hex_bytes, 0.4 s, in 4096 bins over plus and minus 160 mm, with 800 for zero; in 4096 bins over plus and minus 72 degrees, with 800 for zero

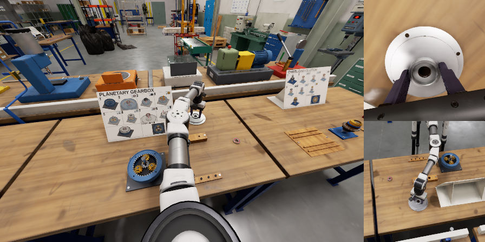R 102 575 685, 0 100 -1, 89 -1 -45, 54. Base. Camera 606, 0 68 73, 100 0 0

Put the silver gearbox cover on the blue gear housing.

46691560880A80385C9A9800800800
